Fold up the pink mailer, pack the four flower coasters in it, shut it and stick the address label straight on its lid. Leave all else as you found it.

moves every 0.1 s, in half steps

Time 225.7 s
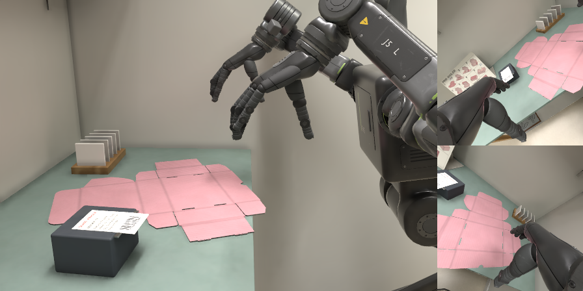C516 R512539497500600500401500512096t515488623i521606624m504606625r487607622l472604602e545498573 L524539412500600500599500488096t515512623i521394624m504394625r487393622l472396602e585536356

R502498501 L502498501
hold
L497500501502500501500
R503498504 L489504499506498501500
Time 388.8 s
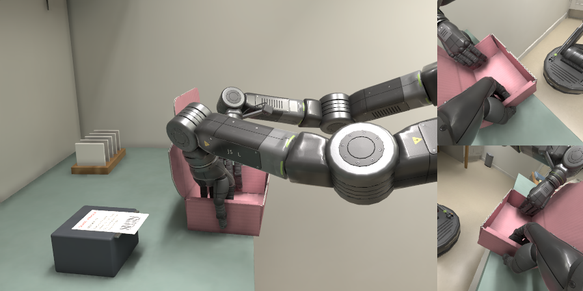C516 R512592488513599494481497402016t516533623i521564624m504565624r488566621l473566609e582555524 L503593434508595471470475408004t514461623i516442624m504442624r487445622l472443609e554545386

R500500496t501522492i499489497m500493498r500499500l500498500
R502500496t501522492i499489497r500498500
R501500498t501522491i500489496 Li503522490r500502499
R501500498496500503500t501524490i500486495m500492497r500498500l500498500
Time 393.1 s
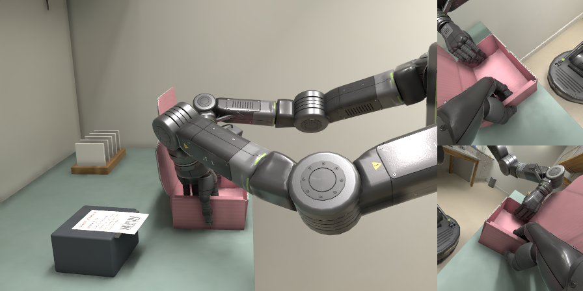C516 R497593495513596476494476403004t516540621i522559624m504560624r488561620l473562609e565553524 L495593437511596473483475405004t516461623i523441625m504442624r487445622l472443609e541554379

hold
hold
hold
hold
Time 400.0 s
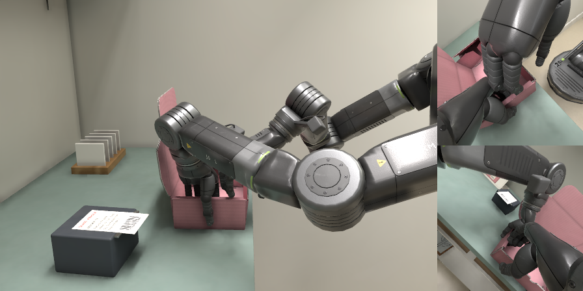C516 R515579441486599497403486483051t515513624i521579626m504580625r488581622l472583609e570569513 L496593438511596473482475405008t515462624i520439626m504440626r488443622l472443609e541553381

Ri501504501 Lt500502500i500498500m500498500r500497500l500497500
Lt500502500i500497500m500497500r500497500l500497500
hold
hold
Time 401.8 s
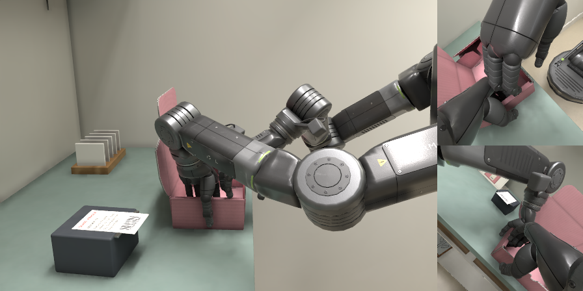C516 R514580441485599496403484483053t515513624i521582625m504580625r488581622l472583609e571570513 L496593437511596472482475405018t515470625i521436626m504437626r488436622l472434609e541553381

Ri501496502
Ri501496502 L496502500
hold
R500546504i501495502
R499520502
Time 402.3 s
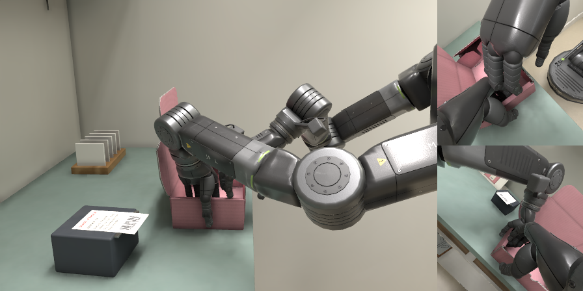C516 R514579441485599496403484483052t515513624i521581626m504580625r488581622l472583609e571570513 L496593438511596472482475405018t515470625i521436626m504437626r488436622l472434609e541553381

R497492501t500497500i500498501m500503500r500503500l500503500
R495466502504500487500t500491500i500505500m500509500r500509500l500508500
R498446508501496494500t500486500i499514499m500514500r500514500l500511498e478464500 Lt500502500i500498500m500497500r500498500l500498500
R510452525497482501500t500483500i499520498m500517500r500517500l500513496 L506496501499496506500t500508500i500493500m500490500r500493500l500492500
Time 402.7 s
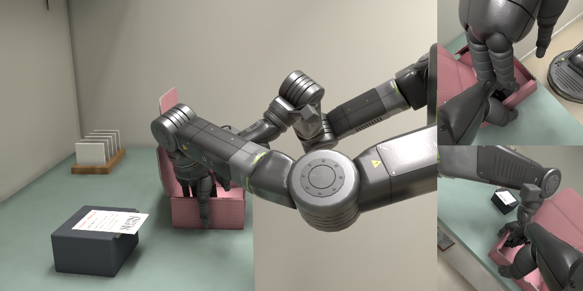C516 R513573442491600498402491482066t515506625i522586627m504588625r488589622l472591609e566565512 L495594438511595472482475405018t515470625i521436626m504437625r488436622l472434609e541553381

R516470546495470506500t500487500l500509496 L509496504500492513500t500513500i500487500m500485500r500489500l500488500
R511482559494466508500l500506497 L509498509500488518500t500517500i500484500m500483500r500485500l500485500
R504484560492464507500 L510498512500486522500t500518500i500482500m500483500r500483500l500482499
R500486560492464507500 L507500508504490515500t500518500i500483500m500482500r500482500l501486499
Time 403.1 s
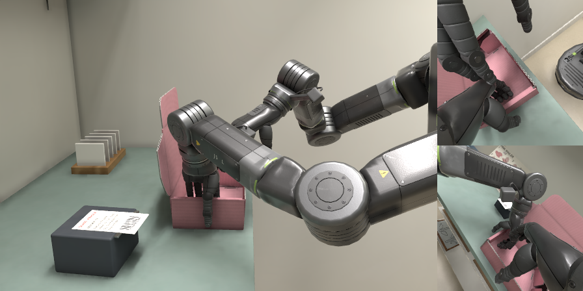C516 R515568453487599491410485459092t515493624i521600625m504600625r488601622l473597606e574564527 L496593439501596473493473404052t515487625i521420626m504419625r488420622l472417610e543557376

R495490560492464507500 L505502504i500485499m500482499l501491499
R488492561492464507500 L501504503504500500500i500487499m500486499
R483494561492464507500 L502504505i500490499m500489499l500497499
R482494560492464507500 L502504505503500499500i500492499l499497499
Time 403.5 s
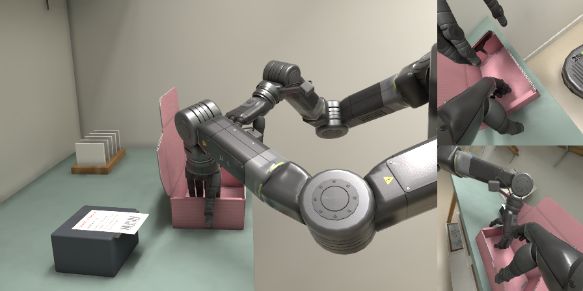C516 R512566466485597482426477437092t515493625i521600625m504600625r488601622l473597606e584562540 L496592440499597476496476403078t515499625i521408625m504404624r488408622l473409608e543559374

R480494559492464507500 L504504506503500499500m500496500
R476496557492464507500 L504504506503500499500m500498501
R474498557492464507500 L502504505503500499500i500499500m500500501
R475500555494464508500 L502502505503500499500m500500501
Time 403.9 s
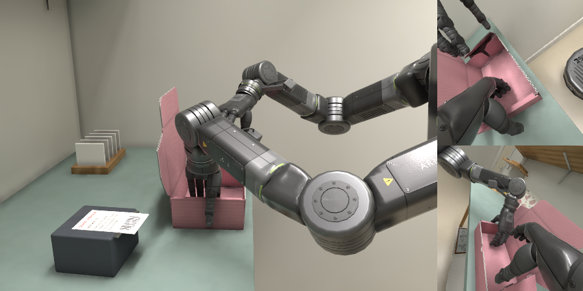C516 R507565478487595472446469422092t515493625i521600625m504600625r488601622l473597606e587560543 L496592442499598479496479402081t515499625i521402625m504404625r488407622l472406607e544559375

R475502555494464508500 L503502504503500499500i499502500m500500501
R474502554492464507500 L503502504503500499500i499503500
R474502554492462507500 L503500504503500499500i500504501m500499501
R476504553492464507500 L502500505503502499500m500499501
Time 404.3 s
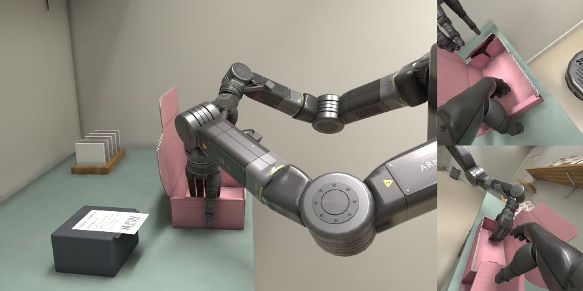C516 R502566489490593464468462413092t515493625i521600625m504600625r488601622l473597606e581557540 L496593443499598481496481402078t515499625i520405625m504407625r488407622l472406607e544560375

R478510549492466507500 L502500505503502499500
R487542531496476505500 L503500504504500500500i500501500
R495568511499488502500 L503500504t500494500i500503500m500501499r500504500l500504501
R500554500 L504502502503500499500t500484500i500508500m500505499
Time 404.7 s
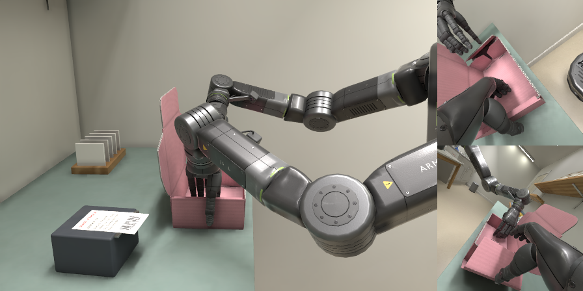C516 R498575497495590457489456411092t515493625i521600625m504600625r488601622l473598606e574555534 L496593444499599484496484401076t515499625i521408626m504406626r488408622l472407608e544561375

R501518498502500501500 L503508504t501474499i500512500m500508499
L502516501502500501500t500505500i500498500m500499500r500497500l500496499
Rt501502500 L502522501t500513499i500493499m500497500
Rt501503500 L502524501t500516499i500490500l500497499
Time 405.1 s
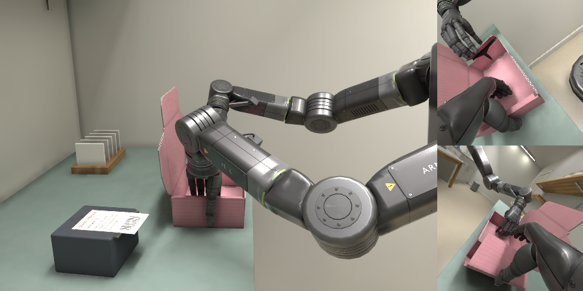C516 R498577497494590458489457410094t514491624i521600625m504600625r488601622l473598606e574556534 L496594445499599487496487401066t515494625i521416626m504411625r488408622l472406608e545561375

Rt501504500 Lt500511498i500488499m500496500
Rt502504501 Lt500502500i500486500m500495501
L502522496t500498500i500483499m500495501
Lt500496501i500481499m499494501
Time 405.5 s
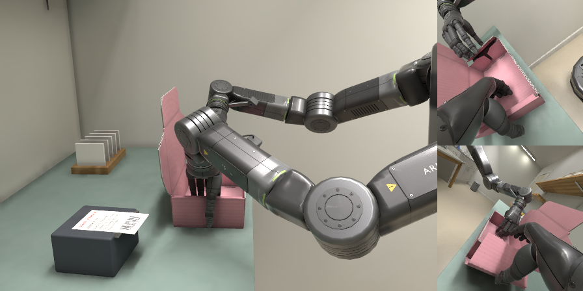C516 R498577497495590458489457410093t514492624i521600625m504600625r488601622l473598606e574556534 L496594445499599488495488401074t515502624i521416626m504410625r488407622l472406607e545562375

R500514496t502504501 Li500480498m499494501
R499534488i500499500m500498500r500499500l500498501 Lt500498500i500479497
R499526484497500501500t500502500i500493500m500493500r500494500l500493503 Lt500499500i500479496m499495501
R499498484496500500500i500488500m500487500r500488500l500489503 Li500478496
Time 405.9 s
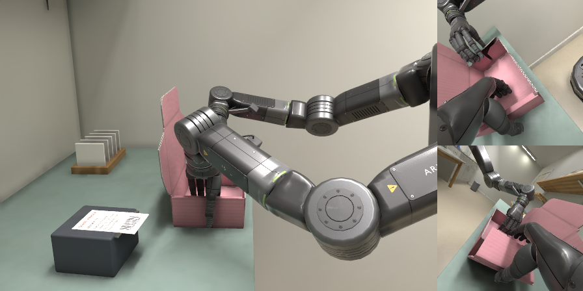C516 R498581495494590457490457410088t516495624i521598625m504598625r488599622l473596607e574558532 L496594445499599488495488401075t515499624i521408625m504409625r488407622l472406607e545562375

R499484484i500488500m500487500r500488500l500489502 Lm499494501
R500484487i500488500m500488500r500488500 Li500499500
R500488487502498501500t500505501i500501500m500501500r500495500l500501500 Li500512502m499490502
R501492489t500518502i500497500m500501500 Li500514503m499489502
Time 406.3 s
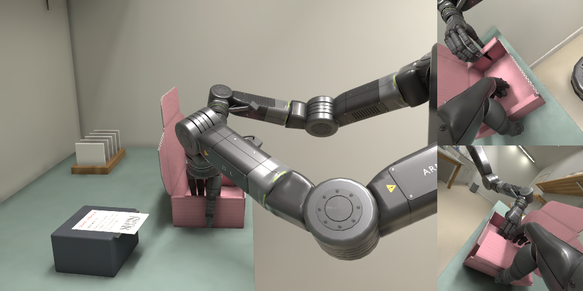C516 R498579492495590456490456411075t515494624i521584626m504584625r488585622l473585609e574558532 L496594446499599488495488401080t515499624i521396623m504412624r488407622l472406607e545562375

R501494489504496500500t501535501i500490500m500498500 Li500512502m499488502
R502496492504496500500t502549494i500479498m500490499 Li500513502
R503496490504496500500t502540493i500482498 Lt500499500i500514502m499486502
R502496487504496500500t503538487i500482496m500486498r500498500l500497500 Li500514502m498485502
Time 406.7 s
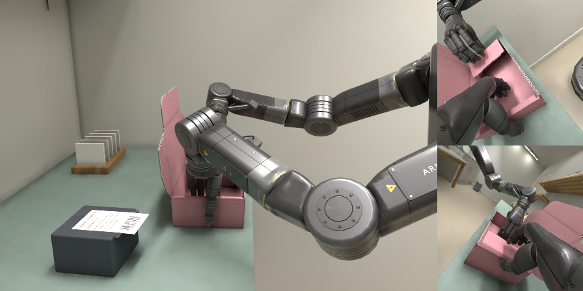C516 R498579492496591460492459409038t515521626i521568624m504579624r488585622l473588609e573557532 L496594446499599489495489401078t515500624i521403624m504411625r488407622l472406607e545562375

R502492483504496500500t500494499i500509501m500499501r500493500l499494500 Li500513502
R501492480502496501500t500488499i500515502m500504501r500496500l499497500 Lt500496501i500511502m498485502
R501492480502494501500t501486499l500498500 Lm499485501
R503500490504496500500t501493499 Lt500496501m499485501
